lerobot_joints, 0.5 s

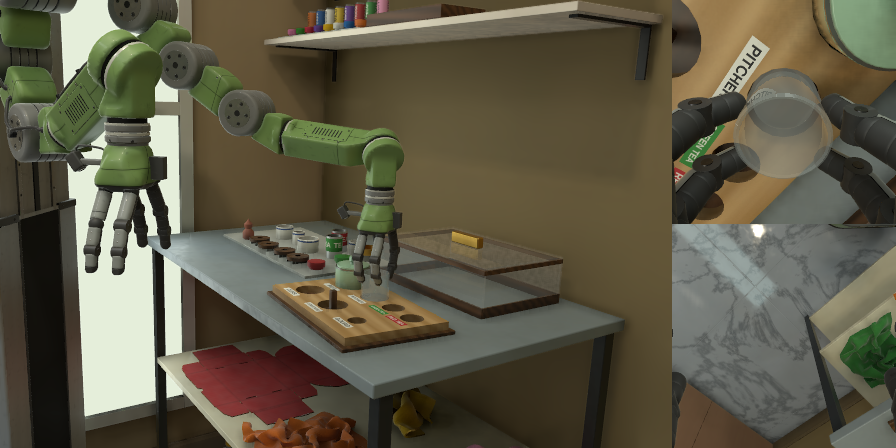R joints 36 -41 72 85 111 159 -15, 323 -374 209, 0 0 -100, 0 100 0, 126, tips 18 -74 147, 18 74 147, -18 74 147, -18 -74 147. L joints -11 43 2 40 149 102 51, 629 86 73, 0 0 -100, 32 95 0, 42, tips 19 28 146, 18 -30 146, -18 -29 146, -18 28 146. Torso joints 842. Base. Camera 737 -1198 429, -15 97 -19, 99 16 3
{"right_j1.pos": 36.1, "right_j2.pos": -40.8, "right_j3.pos": 72.3, "right_j4.pos": 85.1, "right_j5.pos": 110.7, "right_j6.pos": 158.7, "right_j7.pos": -15.5, "right_grip.pos": 100, "right_thumb_x.pos": 18.4, "right_thumb_y.pos": -73.8, "right_thumb_z.pos": 146.7, "right_index_x.pos": 18.4, "right_index_y.pos": 73.6, "right_index_z.pos": 146.7, "right_middle_x.pos": -18.4, "right_middle_y.pos": 73.6, "right_middle_z.pos": 146.7, "right_ring_x.pos": -18.4, "right_ring_y.pos": -73.6, "right_ring_z.pos": 146.7, "left_j1.pos": -11.4, "left_j2.pos": 42.8, "left_j3.pos": 2.0, "left_j4.pos": 39.7, "left_j5.pos": 148.5, "left_j6.pos": 101.8, "left_j7.pos": 51.3, "left_grip.pos": 34, "left_thumb_x.pos": 18.7, "left_thumb_y.pos": 28.4, "left_thumb_z.pos": 146.2, "left_index_x.pos": 18.4, "left_index_y.pos": -29.9, "left_index_z.pos": 146.0, "left_middle_x.pos": -18.4, "left_middle_y.pos": -28.7, "left_middle_z.pos": 146.2, "left_ring_x.pos": -18.4, "left_ring_y.pos": 27.8, "left_ring_z.pos": 146.2, "t1.pos": 842.3, "forward.pos": 0.0, "left.pos": 0.0, "turn_left.pos": 0.0}

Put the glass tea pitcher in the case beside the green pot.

{"right_j1.pos": 36.1, "right_j2.pos": -40.8, "right_j3.pos": 72.3, "right_j4.pos": 85.1, "right_j5.pos": 110.7, "right_j6.pos": 158.7, "right_j7.pos": -15.5, "right_grip.pos": 100, "right_thumb_x.pos": 18.4, "right_thumb_y.pos": -73.8, "right_thumb_z.pos": 146.7, "right_index_x.pos": 18.4, "right_index_y.pos": 73.6, "right_index_z.pos": 146.7, "right_middle_x.pos": -18.4, "right_middle_y.pos": 73.6, "right_middle_z.pos": 146.7, "right_ring_x.pos": -18.4, "right_ring_y.pos": -73.6, "right_ring_z.pos": 146.7, "left_j1.pos": -11.4, "left_j2.pos": 43.4, "left_j3.pos": 1.3, "left_j4.pos": 38.9, "left_j5.pos": 149.1, "left_j6.pos": 100.6, "left_j7.pos": 51.9, "left_grip.pos": 22, "left_thumb_x.pos": 18.7, "left_thumb_y.pos": 25.9, "left_thumb_z.pos": 145.7, "left_index_x.pos": 18.9, "left_index_y.pos": -24.9, "left_index_z.pos": 145.1, "left_middle_x.pos": -17.9, "left_middle_y.pos": -24.2, "left_middle_z.pos": 145.1, "left_ring_x.pos": -17.9, "left_ring_y.pos": 23.9, "left_ring_z.pos": 145.7, "t1.pos": 842.3, "forward.pos": -0.1, "left.pos": 0.0, "turn_left.pos": 0.0}
